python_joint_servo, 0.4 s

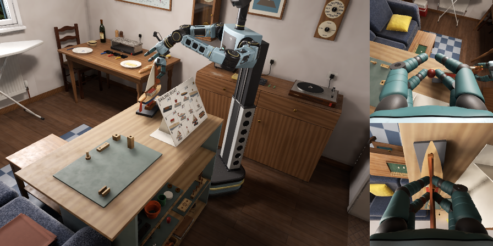R joints 81 33 -91 82 -94 58 85, 582 -73 204, 24 34 -91, -81 59 1, 0, tips 19 -8 131, 19 7 131, -19 7 130, -19 -7 131. L joints 88 42 -72 81 -100 57 -81, 684 153 429, 65 -40 -65, -51 -86 2, 12, tips 19 14 131, 19 -14 131, -19 -14 131, -19 14 131. Torso joints 899. Base. Camera 941 1607 924, -28 -79 -54, -96 28 8
right.servo_j([1.407, 0.579, -1.592, 1.433, -1.642, 1.009, 1.480])
right.gripper.move(0.000)
right.move_thumb(0.019, -0.008, 0.131)
right.move_index(0.019, 0.007, 0.131)
right.move_middle(-0.019, 0.007, 0.130)
right.move_ring(-0.019, -0.007, 0.131)
left.servo_j([1.540, 0.725, -1.257, 1.407, -1.745, 0.993, -1.414])
left.gripper.move(0.012)
left.move_thumb(0.019, 0.014, 0.131)
left.move_index(0.019, -0.014, 0.131)
left.move_middle(-0.019, -0.014, 0.131)
left.move_ring(-0.019, 0.014, 0.131)
torso.move(0.899)
base.move(0.000, 0.000, 0.000)

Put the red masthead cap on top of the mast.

right.servo_j([1.407, 0.572, -1.630, 1.432, -1.654, 0.968, 1.501])
right.move_thumb(0.019, 0.005, 0.124)
right.move_index(0.019, -0.016, 0.118)
right.move_middle(-0.019, -0.015, 0.117)
right.move_ring(-0.019, 0.017, 0.117)
left.move_thumb(0.019, 0.014, 0.132)
left.move_middle(-0.019, 0.004, 0.122)
left.move_ring(-0.019, -0.003, 0.123)
